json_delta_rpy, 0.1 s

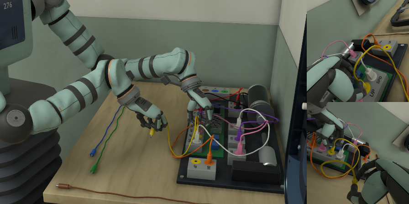R 467 123 930, 1 26 -97, 100 -9 -1, 3, tips 17 27 90, 18 47 92, 5 38 53. L 558 235 909, -4 -26 -97, -98 20 -1, 0, tips 15 -31 90, 15 -48 92, 6 -36 62. Base. Camera 896 -853 1484, -37 84 -40, 91 41 1

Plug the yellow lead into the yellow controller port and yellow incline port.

{"right": {"grip": 0.00}, "left": {"position": {"x": -0.1, "y": 0.2, "z": -2.4}}}
